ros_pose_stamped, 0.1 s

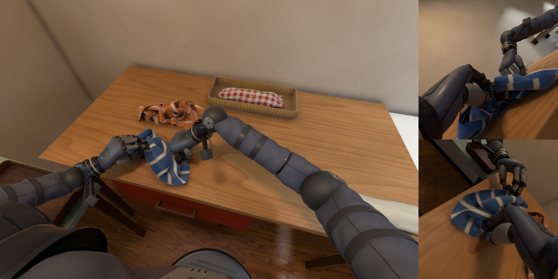R 428 197 856, 1 2 -100, -23 97 2, 0, tips 15 38 125, 22 52 126, 4 51 126, -12 48 122, -27 49 109. L 408 324 899, 67 -55 -50, -39 32 -86, 0, tips 16 -46 122, 20 -59 126, 4 -56 125, -12 -52 122, -28 -53 109. Base. Head 15 52. Camera 122 19 1408, 60 16 -79, 26 -97 0
right_pose: {position: {x: 0.4285, y: 0.1965, z: 0.8556}, orientation: {x: -0.116, y: 0.993, z: 0.009, w: 0.004}}
right_gripper: {position: 0.0000}
right_thumb: {thumb_x: 0.0154, thumb_y: 0.0385, thumb_z: 0.1252}
right_index: {index_x: 0.0222, index_y: 0.0517, index_z: 0.1260}
right_middle: {middle_x: 0.0036, middle_y: 0.0508, middle_z: 0.1256}
right_ring: {ring_x: -0.0124, ring_y: 0.0475, ring_z: 0.1220}
right_little: {little_x: -0.0271, little_y: 0.0494, little_z: 0.1092}
left_pose: {position: {x: 0.4085, y: 0.3243, z: 0.8985}, orientation: {x: -0.369, y: 0.784, z: -0.450, w: 0.215}}
left_gripper: {position: 0.0000}
left_thumb: {thumb_x: 0.0160, thumb_y: -0.0459, thumb_z: 0.1216}
left_index: {index_x: 0.0204, index_y: -0.0586, index_z: 0.1257}
left_middle: {middle_x: 0.0037, middle_y: -0.0555, middle_z: 0.1245}
left_ring: {ring_x: -0.0123, ring_y: -0.0517, ring_z: 0.1219}
left_little: {little_x: -0.0276, little_y: -0.0532, little_z: 0.1095}
base: {forward: 0.0000, left: 0.0000, turn_left: 0.000}
head: {pan: 0.261, tilt: 0.907}

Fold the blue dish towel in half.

right_pose: {position: {x: 0.4281, y: 0.1968, z: 0.8508}, orientation: {x: -0.116, y: 0.993, z: 0.007, w: 0.002}}
right_thumb: {thumb_x: 0.0186, thumb_y: 0.0712, thumb_z: 0.1097}
right_index: {index_x: 0.0189, index_y: 0.0342, index_z: 0.1176}
right_middle: {middle_x: 0.0049, middle_y: 0.0421, middle_z: 0.1210}
right_little: {little_x: -0.0280, little_y: 0.0497, little_z: 0.1090}
left_pose: {position: {x: 0.4092, y: 0.3246, z: 0.8983}, orientation: {x: -0.369, y: 0.784, z: -0.450, w: 0.215}}
left_thumb: {thumb_x: 0.0182, thumb_y: -0.0658, thumb_z: 0.1116}
left_index: {index_x: 0.0198, index_y: -0.0426, index_z: 0.1195}
left_middle: {middle_x: 0.0043, middle_y: -0.0496, middle_z: 0.1217}
left_ring: {ring_x: -0.0123, ring_y: -0.0516, ring_z: 0.1219}
left_little: {little_x: -0.0276, little_y: -0.0531, little_z: 0.1095}
